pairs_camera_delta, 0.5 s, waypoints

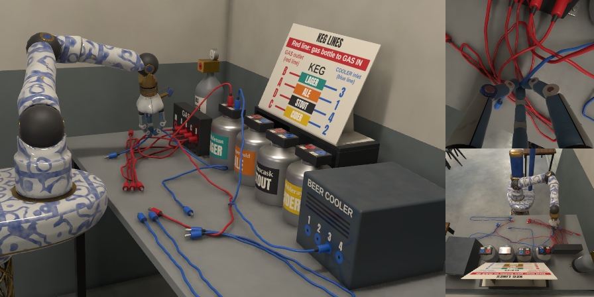R -243 -60 1979, -1 83 56, 30 54 -79, 5, tips 0 -10 148, 10 6 147, -8 6 149. Base. Camera 1478, 6 -94 -33

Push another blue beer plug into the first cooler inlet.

position x=+6 y=-56 z=-34 rotation rx=+4.1 ry=-6.9 rz=-15.2 grip=-5 thumb thumb_x=+0 thumb_y=+12 thumb_z=-6 index index_x=-13 index_y=-8 index_z=-8 middle middle_x=+15 middle_y=-10 middle_z=-10
